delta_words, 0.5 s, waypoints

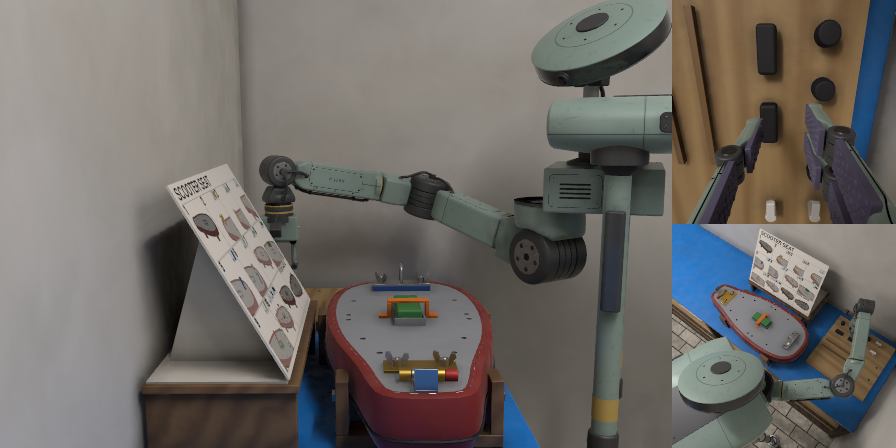R -128 364 1568, 0 100 0, -100 0 3, 35. Base. Camera 451, 0 15 99, 100 2 0

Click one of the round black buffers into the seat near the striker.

R left 39 down 19 away 88 tipaway 0 B500500500
